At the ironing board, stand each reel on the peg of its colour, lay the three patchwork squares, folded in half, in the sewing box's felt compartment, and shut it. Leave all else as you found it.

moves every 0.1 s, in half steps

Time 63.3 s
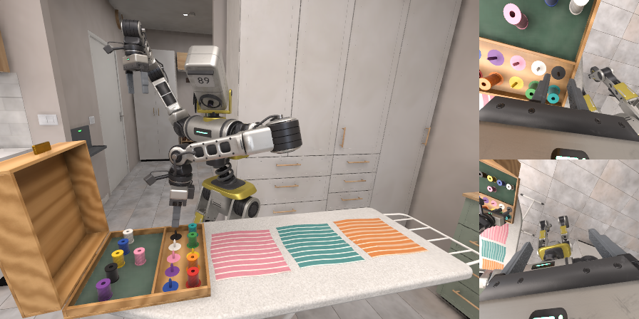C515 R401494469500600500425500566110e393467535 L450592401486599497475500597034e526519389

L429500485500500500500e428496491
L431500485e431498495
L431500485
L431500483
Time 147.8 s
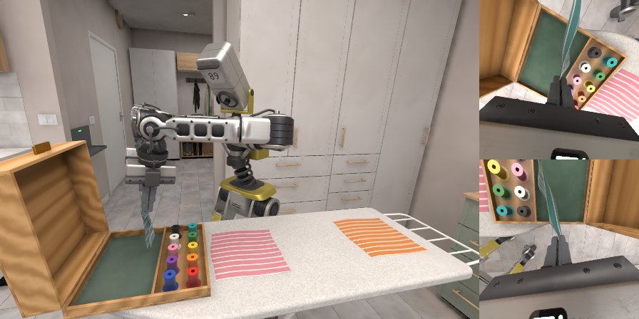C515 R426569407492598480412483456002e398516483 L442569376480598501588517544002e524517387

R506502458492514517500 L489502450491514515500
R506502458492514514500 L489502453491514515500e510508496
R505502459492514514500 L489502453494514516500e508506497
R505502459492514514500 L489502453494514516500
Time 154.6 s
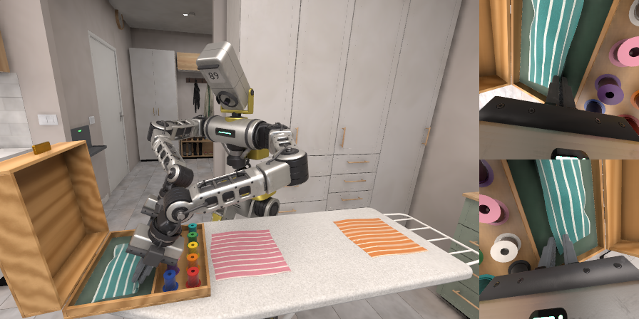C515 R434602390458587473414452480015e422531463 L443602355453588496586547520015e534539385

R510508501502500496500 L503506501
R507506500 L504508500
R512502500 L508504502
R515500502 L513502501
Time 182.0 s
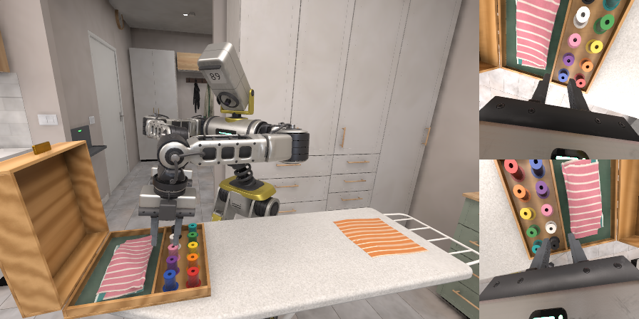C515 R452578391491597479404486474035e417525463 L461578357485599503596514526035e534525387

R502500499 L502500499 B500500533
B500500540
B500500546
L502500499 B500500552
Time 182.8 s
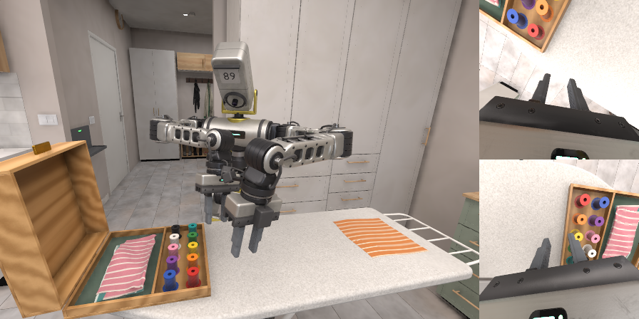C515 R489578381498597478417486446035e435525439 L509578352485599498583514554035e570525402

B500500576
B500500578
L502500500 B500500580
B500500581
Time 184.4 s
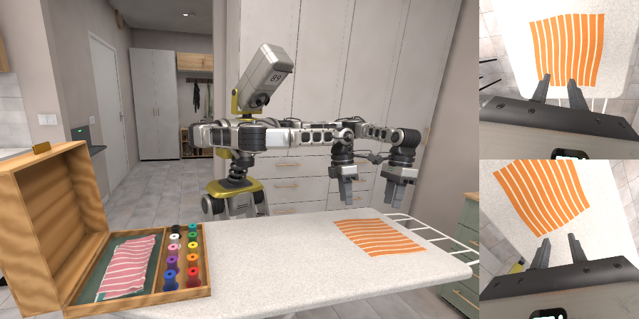C515 R592578419516597485491486401035e513525411 L627578416492599487508514599035e625525495

L498500499 B500500539
R499500499 B500500532
B500500525
B500500518
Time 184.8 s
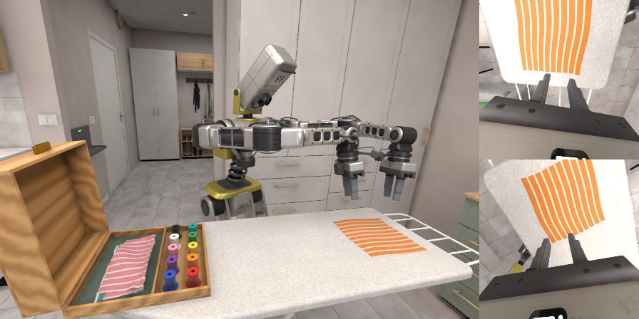C515 R600578428518597487502486401035e522525412 L635578429493599486498514599035e625525507

L499500499 B500500511
R499500499
L500500497
hold
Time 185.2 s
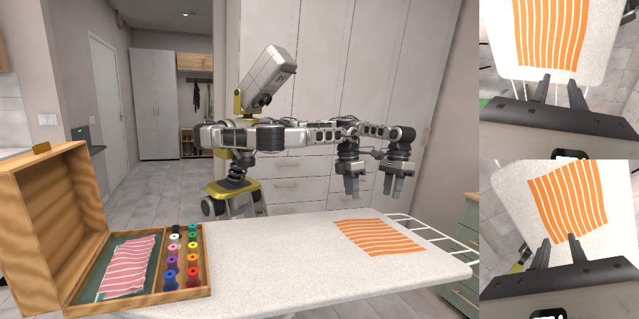C515 R602578430518597487504486401035e524525413 L637578431494599486496514599035e625525509

L500500500
hold
hold
R498508486503498500500 L498508489503498500500
R497516470506494500500 L495516477506494500500
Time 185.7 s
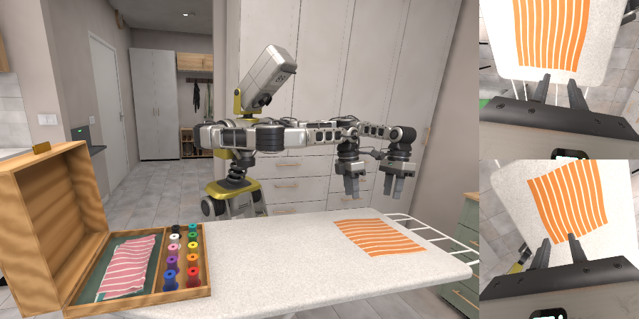C515 R602578430518597487504486401035e523526412 L637578431494599486496513599035e624525508

R494520462508492500500 L492520471508492500500
R496518463507492502500 L494518473508492500500
R495518466507494502500 L494518473506494500500
R495518466507494502500 L494518473506494500500
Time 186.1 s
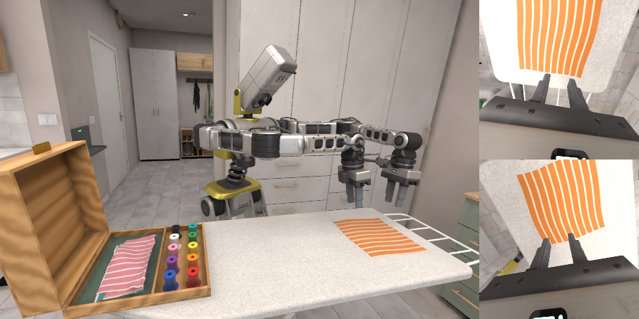C515 R600583421518598494510493401035e520530408 L635583424494599492490507599035e621527498

R494518464508492500500 L494518473507494502500
R494518464507492499500 L492518474507494502500
R494518464506494500500 L492520474507494499500
R494518467507494502500 L494518476507494499500
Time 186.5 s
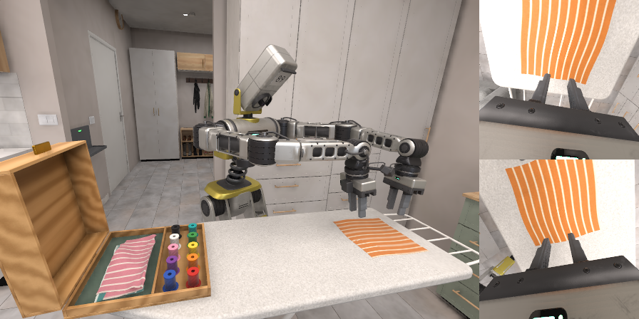C515 R599587413518598501515498401035e518533406 L634587419493600497485502599035e616530489

R498510480 L496510484
L499502496500498500500
R500500503
hold
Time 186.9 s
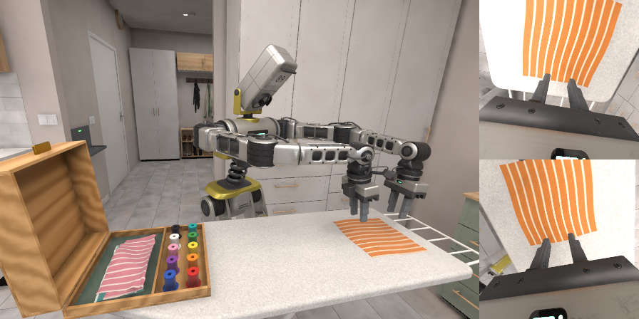C515 R599588411517598503517500401035e517534405 L633588417493600499483500599035e613530485

hold
hold
R501516499 L501518499
R501534499 L503536497
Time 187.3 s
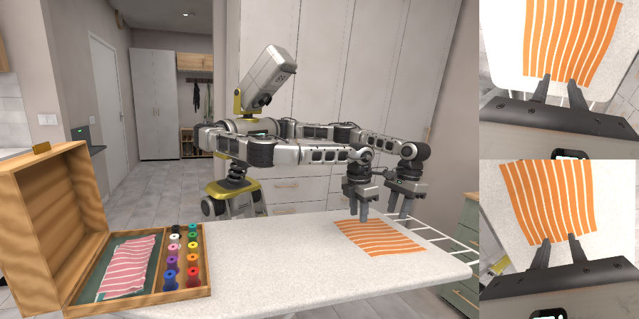C515 R599589410517598503517500401035e517535406 L633588417493600498483500599035e613531485

R503544500 L503544497
R503542500 L501542499
R501540499 L503542500
R501538499 L501540499500498500500
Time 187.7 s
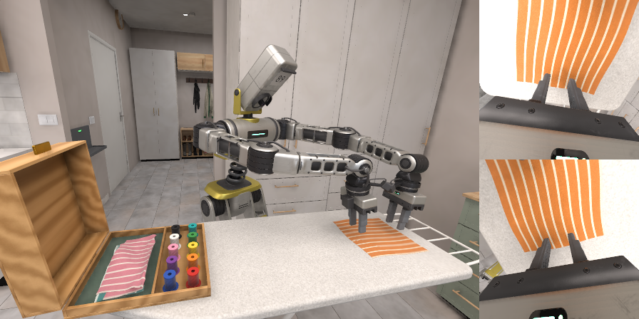C515 R599599410517598503517500401035e518540407 L634599416493600499483500599035e612536484

R501530499e504508504 L501530499
R501518499 L500518500
R500512500 L500512500
R499514501500498500500 L500512500
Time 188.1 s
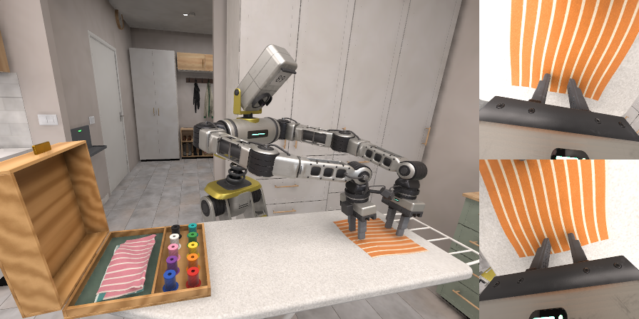C515 R600603410517598503517500401035e518542407 L634604416493600499482500598035e611539483

L500508500
hold
hold
R501500501
L500502500
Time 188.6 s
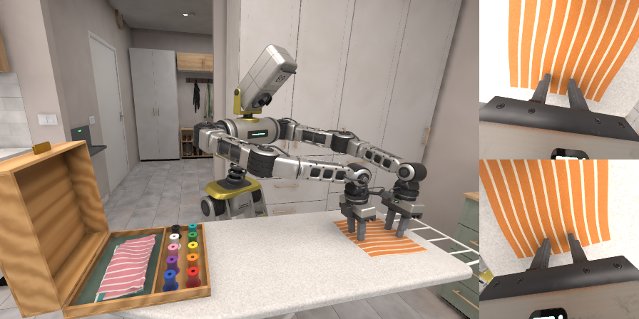C515 R599605410517598503518500402035e518542407 L634605416493600499482500598035e611540483

R500502500 L500506500
R500504500 L500506500
R501504499 L499506499
hold
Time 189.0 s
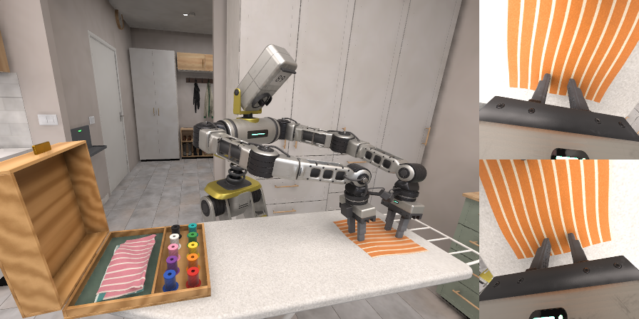C515 R600605410517598503518500402035e519543408 L634606416493600499482500598035e611540483

R500504500
hold
R501506499500500500490 L499508499500500500490
hold
hold
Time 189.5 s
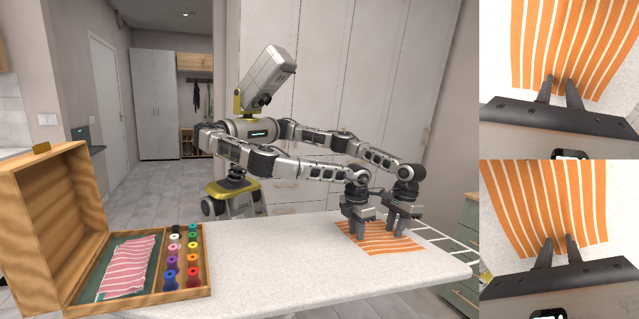C515 R600605410517598503518500402025e519543408 L634606416494600499482500598025e611540483

R500504500500500500497 L500506500501502501497
hold
R501506499
R501506499500500500490 L500508500499498501490
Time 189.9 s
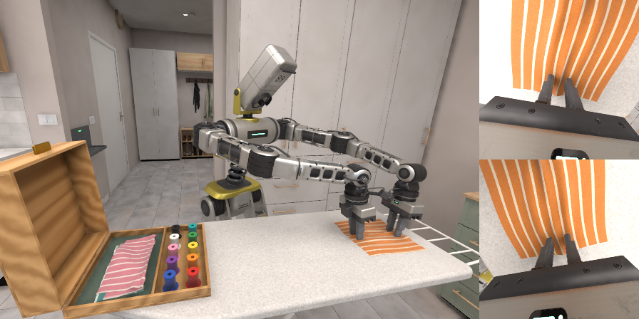C515 R600605410517598503518500402023e519543408 L634606416494600499483499599022e610540482

hold
R499504499500502500494 L500508500500500500494
R499506499500502500494 L500506500500500500494
R499506499499500501495 L500506500500500500495
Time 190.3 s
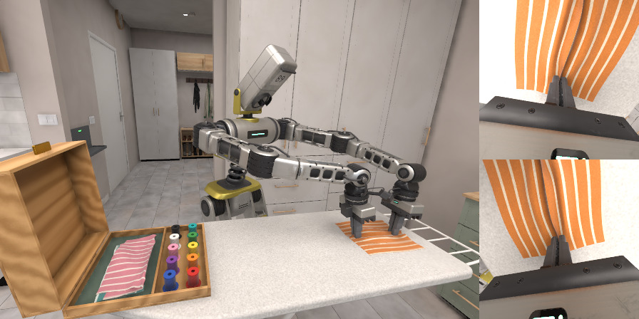C515 R600605410518598503517500401003e518543407 L634606416494600499482500598004e611540483

hold
L500508500
R500506500501500501500
hold
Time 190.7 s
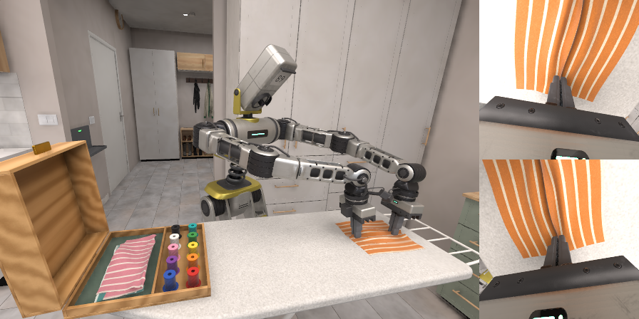C515 R600605410517598503517500401002e519543408 L634606416494600499482500598002e611540483

L500506500
hold
L500508500
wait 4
R499498499 L500498500501500501500
R499488499 L500488500
